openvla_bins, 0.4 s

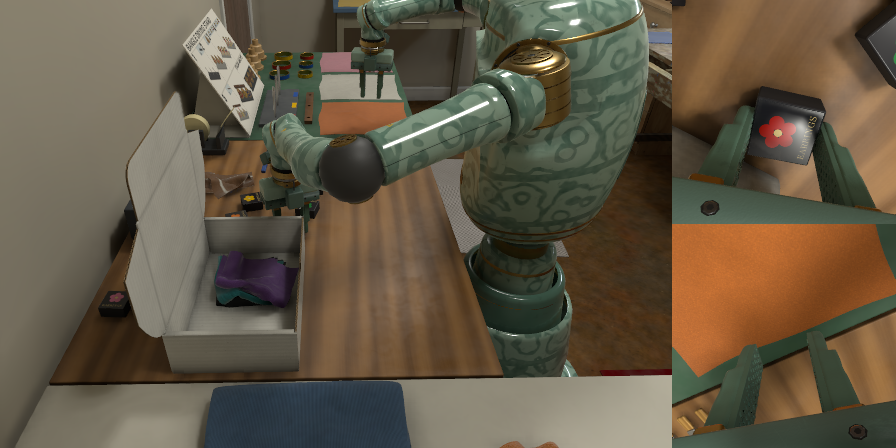R 100 -373 1480, 0 82 58, 98 12 -18, 35. L -92 10 1090, 1 82 57, 93 -21 30, 44. Base. Camera 648, 0 -82 -57

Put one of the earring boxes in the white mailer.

128 128 128 128 128 128 81 127 102 111 128 128 128 97 128 128 128
